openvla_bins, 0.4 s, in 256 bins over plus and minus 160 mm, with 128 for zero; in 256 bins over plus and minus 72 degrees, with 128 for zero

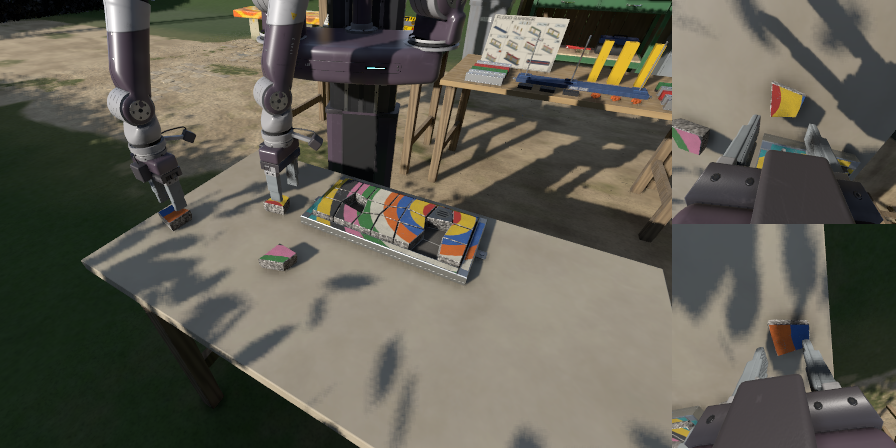R -390 -57 778, 2 76 65, -84 -34 43, 51. L -126 -89 808, 1 77 64, 42 -59 69, 65. Base. Camera 1322, -1 -76 -64

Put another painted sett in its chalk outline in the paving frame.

119 130 129 128 128 128 139 120 127 131 128 130 130 176 128 128 128
